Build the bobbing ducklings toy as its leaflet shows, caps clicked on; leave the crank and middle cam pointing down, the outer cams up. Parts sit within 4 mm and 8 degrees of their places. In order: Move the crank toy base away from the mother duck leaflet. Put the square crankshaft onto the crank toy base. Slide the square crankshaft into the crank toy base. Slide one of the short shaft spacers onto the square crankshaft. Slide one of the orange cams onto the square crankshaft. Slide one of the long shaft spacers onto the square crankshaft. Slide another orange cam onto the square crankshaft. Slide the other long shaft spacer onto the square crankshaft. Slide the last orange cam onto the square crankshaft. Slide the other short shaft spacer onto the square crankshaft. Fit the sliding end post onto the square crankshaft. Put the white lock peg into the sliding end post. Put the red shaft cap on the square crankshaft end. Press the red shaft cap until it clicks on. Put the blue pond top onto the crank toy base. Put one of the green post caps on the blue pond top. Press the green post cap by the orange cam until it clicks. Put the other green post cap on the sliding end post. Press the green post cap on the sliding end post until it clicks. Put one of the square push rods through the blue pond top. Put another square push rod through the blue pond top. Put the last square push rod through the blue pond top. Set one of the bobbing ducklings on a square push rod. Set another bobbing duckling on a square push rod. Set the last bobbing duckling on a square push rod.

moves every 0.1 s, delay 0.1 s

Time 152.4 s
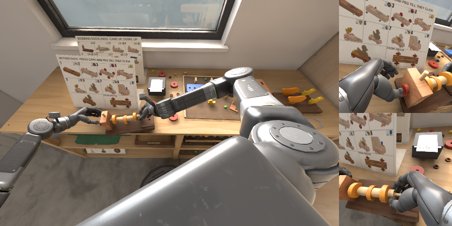C556 R462634332433570477496527596022t515527625i521565626m504563624r488559622l472562609e570576336 L409634330574566512517500401040t515480624i521425625m504425625r488425622l473423610e382593223 E473555

R501498499t500501500i500501500m500499500 L498496499
R502498499t500500499i500501500m500501500r500501500l500501500 L494493498500501502500
R502498500t500499500i500502500r500502500l500502500 L491490498501503503500
R502498500t500498500i500502500m500503500r500503500l500503500 L489488497502507506500
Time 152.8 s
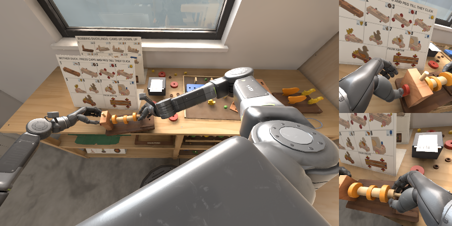C556 R463634332433570477496527596024t515526624i521567626m504564624r488559622l472562609e571575336 L407633330573568512516500401041t515481624i521425625m504425625r488425622l473423610e382592223 E473555

R502498500t500496500i500505500m500504500r500506500l500506500 L490486497503510509500
R504496501t500493500i500508500m500509501r500510500l500511500 L491483497504512511500
R507493502i500506500r500510500l500511500 L493483497504514512500
R515489503r500510500l500509500 L495483496504514513500
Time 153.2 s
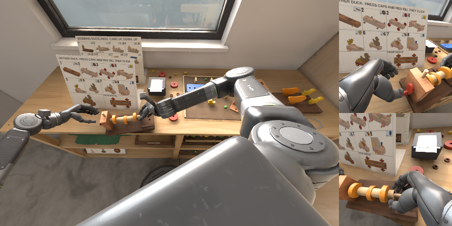C556 R464633333433570477496527596035t515521624i521573626m504571625r488567622l472571609e572574336 L402628328565576505501506400041t515481624i521425625m504425625r488425622l473423610e380588226 E473555

R524486505t500499500e525484496 L497483496505515513500
R535485508501499499500t500497500i500503500m500504500r500506500l501505500e535479492 L497483496505515513500t500506500i500494500m500494500r500494500l500494500
R543487509501498497500t500492500i500508500m500509500r500510500l501506500e541476488 L498484496504515513500t500509500i500491500m500491500r500490500l500493500
R549491509502496493500t500486500i500513500m500514500r500514500l501511500e541475485 L498484495504514513500r500491500
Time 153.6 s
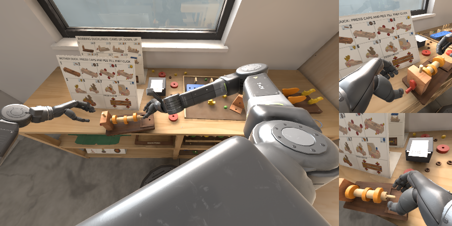C556 R474628335434571477495526596043t515518624i521576626m504576625r488576622l472579609e585567333 L400622327550586498479510403046t515484624i521423625m504423625r488422622l472420610e378584229 E473555

R551491510504493489500t500483500i500517500m500517500r500517500l500513499 L499484495504515513500t500505500m500495500l500495500
R551492510505491486500t500484500i500515500m500515500r500515500l500512497 L498486495504514513500
R552493510505490485500i500510499m500510500l500509496 L499486495505515513500
R552494510505490484500 L499487495505515513500
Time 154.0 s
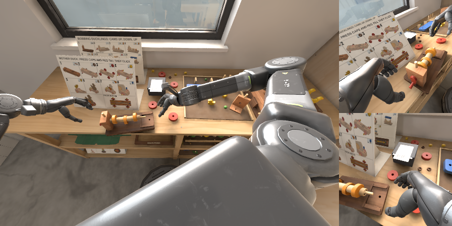C556 R495625340448582476490522597080t515499625i521595626m504594626r488595622l473592608e600557324 L398617325533594495458510410059t515490624i521417625m504416625r488415622l472413610e377580231 E473555

R554495510505490484500 L500487495504515513500
R554496509505490484500l499505498 L500489496504514512500
R555496510505490484500 L501491496504514512500
R555496510505490484500 L501492496506514512500
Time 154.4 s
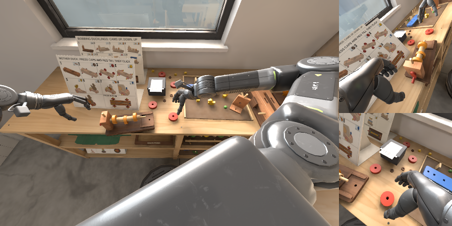C556 R515624343468592476482519597086t515496624i521597625m504597626r488598622l473595607e610553316 L397613324516599496441507420059t515490624i521417625m504416625r488415622l472413610e376577232 E473555

R555496510505491484500 L502491495507514512500
R554497509505491485500 L503491493509513510500
R554498509505491485500 L505491490512512508500e494496483
R554498509505491485500 L506494486514512506500
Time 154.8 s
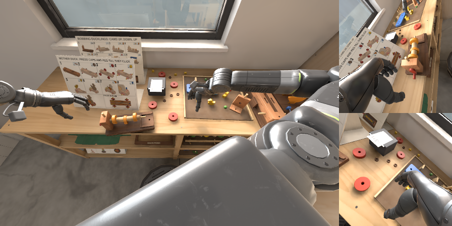C556 R539623348491598480474517595086t515496624i521597625m504597626r488598622l472598606e619551303 L397609322500600504425503434059t515490624i521417625m504416625r488415622l472413610e375575231 E473555

R553498509506491485500 L508497483515512505500
R554499509505490485500e513501471 L510501480515511505500
R553500509505490485500e511502473 L511504478515511504500
R554500509506490484500e510502474 L512508476515512504500
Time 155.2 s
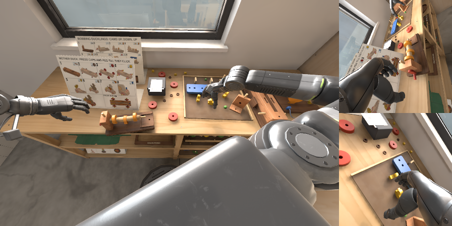C556 R565622353517598488464517592086t515496624i521597625m504597626r488598622l472598606e627551288 L401608316493596528414508450059t515490624i521417625m504416625r488415622l472413610e372576216 E473555

R553501509506490483500 L513510475516512504500
R551502509506490483500 L514515474516511505500
R548503508505490483500 L514517475515511505500
R545503507506490483500 L513518477515512505500
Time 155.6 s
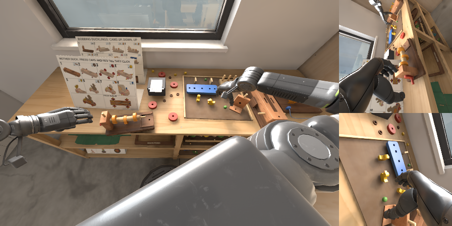C556 R584624357537593499456519588086t515496624i521597625m504597626r488598622l472598606e628551281 L406612308493588547407512465059t515490624i521416625m504416625r488415622l472413610e372576204 E473555

R542504507506490483500e503498486 L513519478515512504500
R537505506506490483500e502499489 L513521481515512504500
R532506506506490483500e501500493 L512521485516511505500
R526507504505490484500 L511522489516511505500
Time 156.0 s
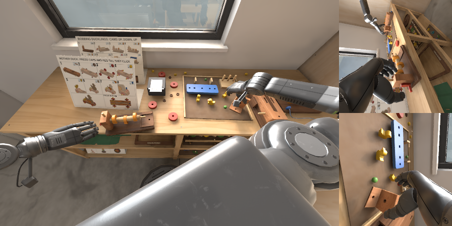C556 R603625360557581513449523583086t515496624i521597625m504597626r488598622l472598606e630549276 L412619300497575566402511483059t515490624i521416625m504416625r488415622l472413610e374576192 E473555

R520506503505491486500 L510521494515512505500
R514505502504493488500 L508521500515512505500
R507503502503495492500 L506520506516512505500
R503501502501497496500 L504518513516512505500
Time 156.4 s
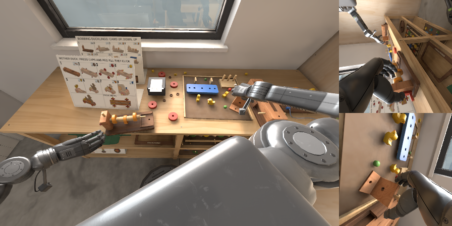C556 R613627362569567526444528578086t515496624i521597625m504597626r488598622l472598606e630549274 L416627297504559581400506501059t515490624i521416625m504416625r488415622l472413610e377581187 E473555

R501500501500499498500 L502515521516512505500
L500512527515511505500e513530523
L498510530513510505500
L497507527510507504500
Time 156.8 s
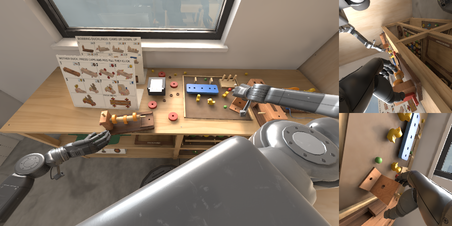C556 R614627362571564528443530577086t515496624i521597625m504597626r488598622l472598606e630549275 L418633305515540590402497518059t515490624i521416625m504416625r488415622l472413610e383595193 E473555

L497505519507505503500
L498502511504503502500
hold
hold
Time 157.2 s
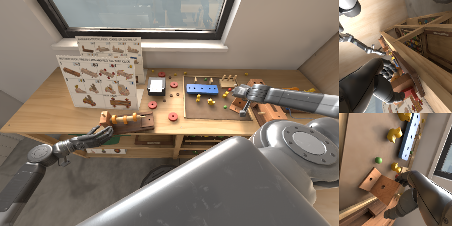C556 R614628362571564528443530577086t515496624i521597625m504597626r488598622l472598606e630549274 L418635313521531593404490525059t515490624i521416625m504416625r488415622l472413610e387601201 E473555

hold
hold
L498500501
R498499501 L497501501
R497499501 L496501502
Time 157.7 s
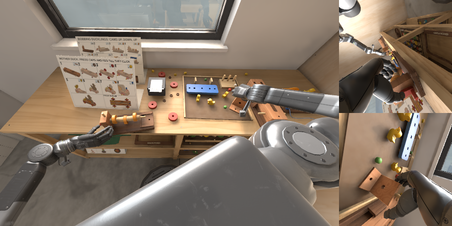C556 R614628362571564528443530577086t515496624i521597625m504597626r488598622l472598606e630549274 L418635313521531593404490525059t515490624i521416625m504416625r488415622l472413610e386601201 E473555

hold
hold
hold
R499505500 L499500502
R499512499 L499500505
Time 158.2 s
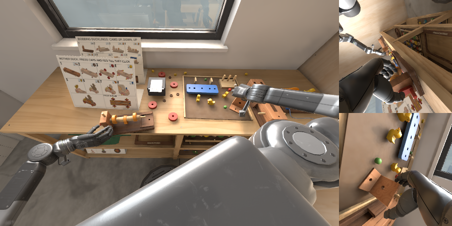C556 R613628362571564528443530577086t515496624i521597625m504597626r488598622l472598606e630549275 L417635314521531593404490525059t515490624i521416625m504416625r488415622l472413610e387602202 E473555

R499519500 L499500509
R498522500 L499500511500499499500
R498519500e498507510 L498500512
R499513500t500503500i500496500m500498500r500498500l500498501 L498499512t500496500i500503500m500503500r500503500l500501500
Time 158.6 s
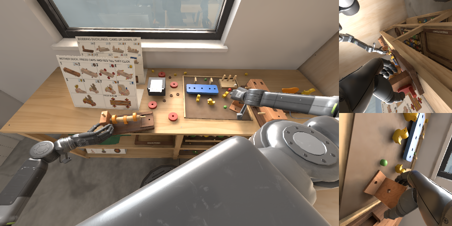C556 R613636362571564528443530577086t515496624i521597625m504597626r488598622l472598606e629550279 L417635317521531593404490524059t515490624i521416625m504416625r488415622l472413610e387603205 E473555

R499507500t500505500i500494500m500496500r500496500l500496502 L500499508t500494500i500509500m500508500r500508500l500507500
R499503500i500494500m500496500 L501500503t500494500i500505500m500511500r500511500l500510499
R499501500t500505500i500494500m500495500r500496500l500496502 Lt500495500i500505500m500505500r500505500l500509499
Rt500505500i500499501m500495500r500496500l500496502 Lt500496500i500499500m500504500r500504500l500503499
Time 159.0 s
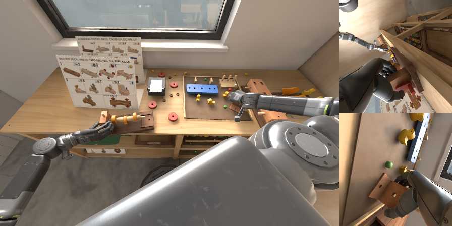C556 R613639362571564528443530577077t515501624i521592625m504594626r488594622l472595607e629551281 L417635320520531593403490524047t515485624i521422625m504424625r488424622l472422609e388603207 E473555

Rm500495500r500496500l500496502 L499500500t500496500l500501500
Rt500499500m500495500r500496500l500496501 Lt500496500
Ri500501500m500495500r500496500l500495501 Lt500494499i500505500r500504500l500504500
R499499500i500502500m500495500r500496500l500495500 Lt501485497i500510499m500504499
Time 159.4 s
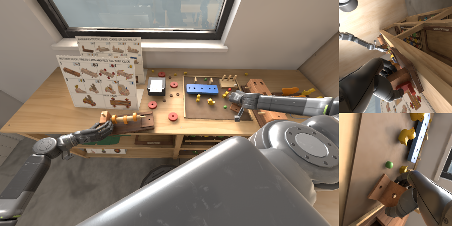C556 R613639362571564528443530577071t515503624i521592626m504587626r488589622l472589609e629551281 L417635320520531593403490524043t515482625i521421625m504426625r488426622l472424609e388603207 E473555

Rm500495500r500496500l500495500 Lt502476494i499515498m500507498l500503500
Rm500495500r499496500l500496500 Lt502478495i499513498
Ri500502500m500495500r499495500l500495500 Lt501480495m500508498r500503500l500502500
Rm500495500r500495500l500495500 Lt500483496i500511498m500507498r500503499l500503500
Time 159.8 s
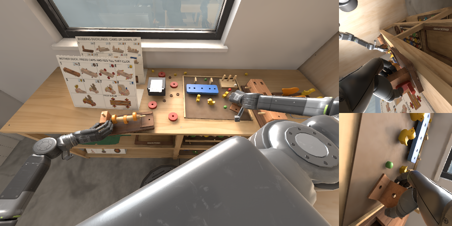C556 R613639362571564528443530577071t515502624i521594626m504582626r488585622l472583609e629551281 L417635320520531593403490524039t516479624i521424625m504427625r488428622l472427609e388603207 E473555

Ri500502500m500494500r500495500l500496500 Lt499500500i501503500m500500501r500497500l500497500
Ri500502500m500494500r500495500l500495500 Lm500499500
Rm500494500r500495500l500495500 Li500504500r500496500l501495500
Ri500502500m500494500r500495500 Li500505500r500499500l500498500
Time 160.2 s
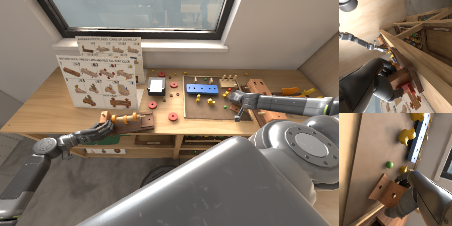C556 R613639362571564528443530577069t515502624i521596626m504576626r487579622l472578609e629551281 L417635320520531593403490524041t515481624i521424626m504427626r487427622l472426609e388603207 E473555

Rm500494500r500494500l500495500 Lt499497500i500506499
Rm500494500r500494500l500495500
Rt500502500i500493500m500505501r500506500l500503501 Li500506499
Rt500496500i500497499m500521500r500519501l499524498 Lt499496500i500507499
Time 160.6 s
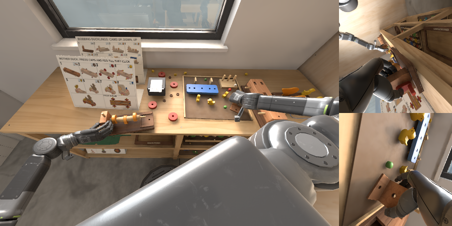C556 R613639362571564528443530577067t515502624i521598626m504569626r487572622l472571609e628551281 L418635320520531593403491524042t515482624i521425626m504426625r487426622l472424609e388603207 E473555

R499498500t500494500i500501499m500528499r500525500l498526497 Lt499495500
R499497500m500522499l500519496
Rr500509499l501507497 Lt499494500i499508499
Rr500503499
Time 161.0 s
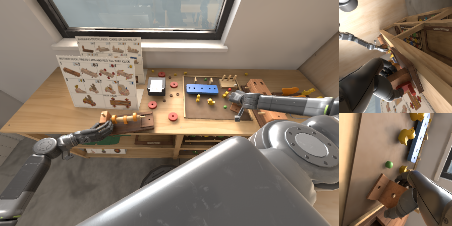C556 R613639362571564528443530577084t515497624i521597625m504594626r487595622l471596607e629551280 L417635320520531593403491524041t515482625i521425626m504426625r487426622l472424609e388603207 E473555

Lt499494499i499509499
R499496500 Lm500501500
R499493500 Lt500493498i500510498
R498488500 Lt500493499
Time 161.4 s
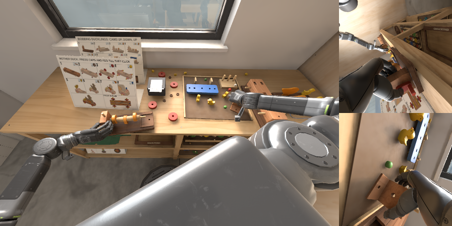C556 R613638362571564528443530577087t515496624i521598625m504597626r487598622l472598606e629551280 L417635320520531593403490524041t515481625i521425626m504426625r487426622l472424609e388603207 E473555

R498483500 Li500510498
R499480500 Lt500492499i500511498
R499480500
R499484500 Lt500491499
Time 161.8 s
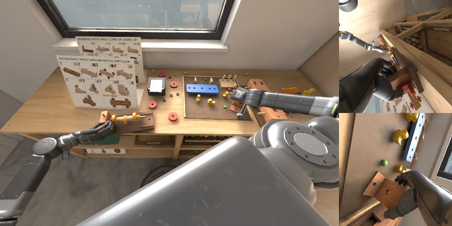C556 R613632362571564528443530577087t515496624i521598625m504597626r487598622l472598606e629550277 L417635320520531593403490524041t515481625i521425626m504427625r487426622l472424609e388603207 E473555

R499489501 Li500511498
R499494501 Li500512498
Lt499490499
hold
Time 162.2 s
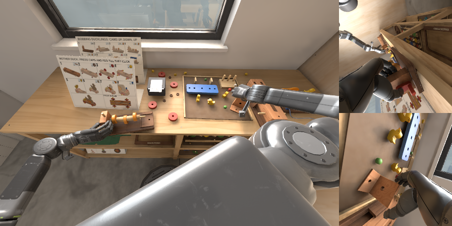C556 R613628362571564528443530577087t515496624i521598625m504597626r487598622l472598606e630549275 L417635320520531593403491524040t515481625i521425626m504427625r487426622l472424609e388603207 E473555

Lt499490498i500513497
hold
Lt499489498
R499497499500499500500 Li499514497
R499497498500498500500
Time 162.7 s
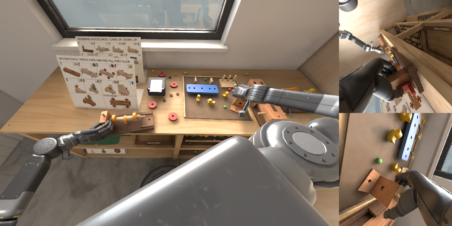C556 R613628362571564528443530577087t515496624i521598625m504597626r487598622l472598606e630549274 L417635320520531593403491524040t515481624i521425625m504427625r487426622l472424609e388604207 E473555

R499497498500497500500 Lt499488498
R499499498500496500500 Li500514497
R499500498500497500500 Li500515497
R499501499500498500500
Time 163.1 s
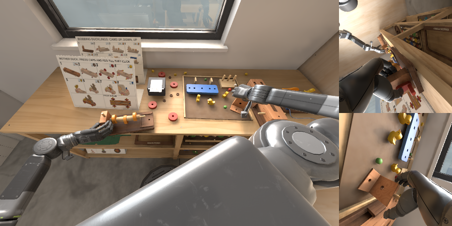C556 R613627361570564531440530574087t515496624i521598625m504597626r487598622l472598606e630548273 L417635320520531593403491524040t515481624i521425625m504427625r487426622l472424609e388604207 E473555

Lt500487498
hold
R499499500 Li500516497
Lt499486498
R499500500
R499504500 Li499516496
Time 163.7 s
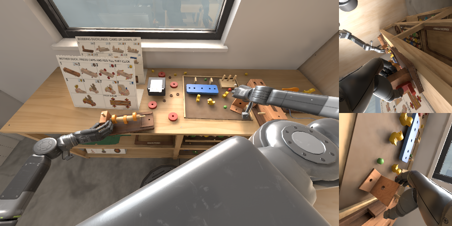C556 R613628361569564532439529573087t515496624i521598625m504597626r487598622l472598606e630548272 L417635320520531593403491524040t515481624i521426626m504427625r487426622l472424609e388604207 E473555

R499509500500499499500
R499516500e499506507 Lt499485497i499517496
R499522500e499508509
R499520501e498508511
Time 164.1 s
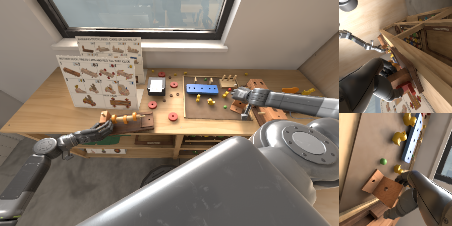C556 R613633361570564533438530573087t515496624i521598625m504597626r487598622l472598606e630550275 L417635320520531593403491524040t515481625i521426626m504427625r487426622l472424609e388603207 E473555

R499514501t500501500i500497500m500499500r500498500l500502499e499506507
R499507500t500505500i500494500m500496500r500495500l500499501e499503504 Li500517496
R498504500i500494500r500495500 Lt499484497
Rt500505500i500494501m500496500r500495500 Li500518495
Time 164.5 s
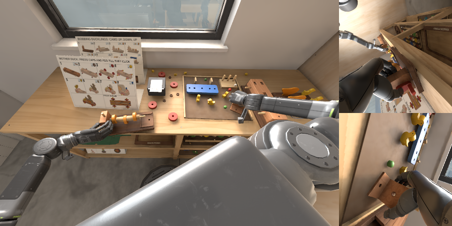C556 R614638361570564533438530573083t515497625i521595625m504596626r487596621l472599605e629551277 L417635320520531593403491524040t515481625i521426626m504427625r487426622l472424609e388603207 E473555

R499500500t500504500i500500501m500496500r500495500l500495502
Rt500504500i500501500m500495500r500495500l500495502
Rt500504500m500495500r500495500l500495502
Rt500504500i500502500m500495500r500495500l500494501 Lt499483496
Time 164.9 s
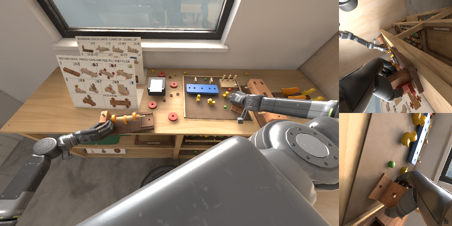C556 R614639361570564533438530573074t515503625i521592626m504590626r487589621l472592608e629551277 L417635320520531593403491524040t515481625i521426625m504427625r487426622l472424609e388603207 E473555

Rt500504500m500495500r500495500
Rt500504500m500495500r500495500l500496500 Li499519495
Rt499504500i500501500m500495500r500495500l500496500
Rt499504500m500495500r500495500l500496500 Lt499482496
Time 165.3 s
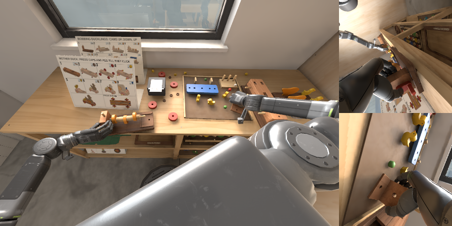C556 R614639361570564533438530573067t516507624i521594626m504584626r487583621l472585609e629551277 L417635320520531593403491524039t515481624i521426625m504427625r487426622l472424609e388603207 E473555

Rt500504500m500495500r500495500l500496500
Rt500504500i500501500m500494500r500495500l500496500
Rt500504500m500494500r500495500l500496500
Rt500504500m500494500r500495500l500496500 Li500520495
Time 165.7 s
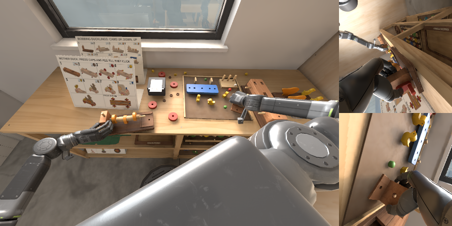C556 R614639361570564533438530573060t515511624i521595626m504577626r487577622l472580609e629551277 L417635320520531593403491524039t515481624i521426625m504427625r487426622l472424609e388603207 E473555

R499498500t500504500i500501500m500494500r500495500l500496500 Lt500481496
R499495500t500504500m500494500r500495500l500496500
R498491500500499500500t500504500m500494500r500495500l500496500
R496485499500496500500t500504500m500494500r500495500l500496500
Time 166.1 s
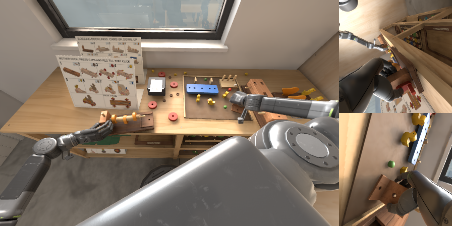C556 R614638361570564533438530573054t515515625i521596626m504571626r487571621l472575609e629551277 L417635320520531593403491524039t515481624i521426625m504427625r487426622l472424609e388603207 E473555

R493480498500493500500t500504500m500494500r500495500l500496500
R489477496500489500500t500504500i500501500m500494500r500495500l500495500 Lt499480496
R484476495500485500500t499504500m500494500r500495500l500495500 Li499521494
R479476494500481499500t499504500m500493499r500495500l500495500
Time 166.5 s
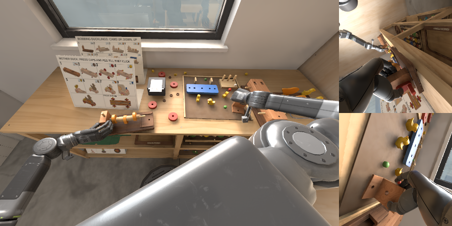C556 R611631360566564539432530567046t516520625i521597626m504564626r487565622l472570609e630548272 L417635320520531593403491524039t515481624i521426625m504427625r487426622l472424609e388603207 E473555

R474479493500480499500t499505500m500499499r500495500l500494500
R469482492499480500500t500505500r500495500l500494500
R466484492499480500500t500505500r500495500l500494500 Lt499479496
R462487491500479500500t500505500r500495500l500494500e498486500 Li500522494
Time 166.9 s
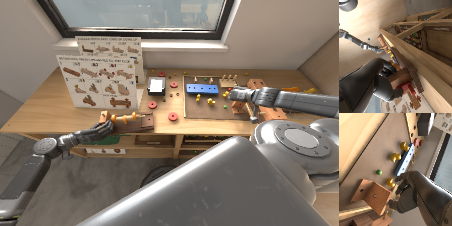C556 R601623358554564555417530546039t515525625i522598626m504560625r487559622l472563610e630540267 L417635320520531593403491524039t515480624i520426625m504427625r487426622l472424609e388604207 E473555

R459489491500479500500t500505500r500495500l500494500
R456491490500480500500t500505500r500495500l500494500
R453494490499480500500t500505500l501495500 Li500522494
R451496490499480500500t500505500 Lt500479495
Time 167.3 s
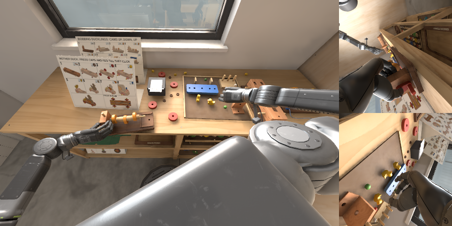C556 R584618355535564568407530520034t515530625i522598626m504561625r487553622l472556610e629535269 L417635320520531593403491524039t515480625i521426625m504427625r487426622l472424609e388604207 E473555

R450498489499480500500t500505500
R448499489500479500500t500505500
R447501489500479501500t500505500 Lt499478495i499523494
R446503489500479501500t500505500
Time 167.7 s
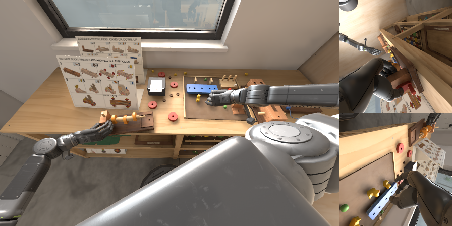C556 R563618350515564575405531492028t515536625i522598626m504561625r487551622l473553610e627533278 L418635320520530593403491524039t515480625i521426625m504427625r487426622l472424609e388604207 E473555

R445504489500480500500t500505500e493519533
R446505489500480500500t500504498i499498500m500498499r500516501l498513501
R446506489499479500500t501514494i499491501m500495499r500522500l500522500 Lt499478494
R447508489499479500500t500501500i500497500m500497500r500501500l499505500
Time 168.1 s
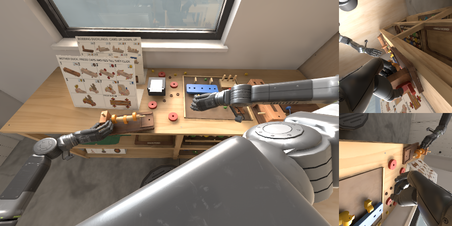C556 R541619346492564576411531465022t515542625i521597626m504561625r487553622l472555610e624539291 L418635320520531593403491524039t515480625i521426626m504427625r487426622l472424609e388604207 E473555

R449508491500480500500i500497500m500497501r500493499l501491499 Li500524493
R451509491500480500500i500499499m500497501r500493499l501492499
R453510491500480500500m500496500r500495499l501493499
R454510492500479500500i500497500m500495500r500495500l501495499
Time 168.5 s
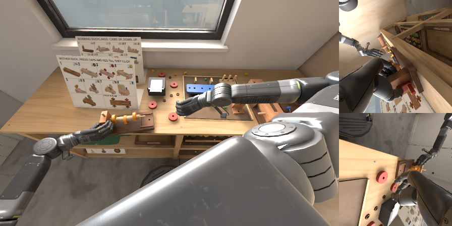C556 R519623341471565570425530441016t515543624i521592626m504557625r487557622l472558610e619555304 L418635320520531593403491524039t515480624i522426626m504427625r487426622l472424609e388604207 E473555

R456511493500479500500i500495500m500495500r500495500e472535526
R459511493500479500500r500495500 Lt499478495
R463512493500479500500i500496500l500499500 Li499525493
R467512494500480500500i500495500 Li499525492
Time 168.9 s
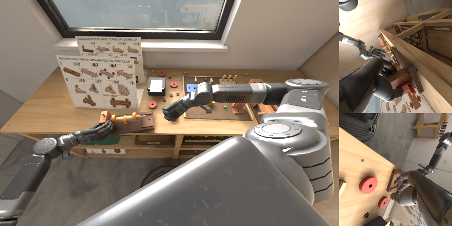C556 R498628337450565557448530420011t515543625i521586625m504551626r487552622l473553609e605573316 L418635320520531593403491524039t515480624i522426626m504427625r487426622l472424609e388604207 E473555

R471512496500480500500
R477510497500482500500i500495500
R482509498500485500500i500495500
R488505499500490500500i500495500
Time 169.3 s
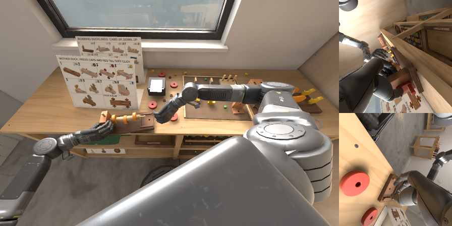C556 R488633335438565543469530410009t515543625i521582625m504551626r487551622l472553609e597579321 L418635320520531593403491524039t515480624i522426625m504427625r487426622l472424609e388604207 E473555

R493503499500494500500i500495500 Li499525492
Ri500495500 Lt499477495
Ri500495500 Li498526492
Ri500495500
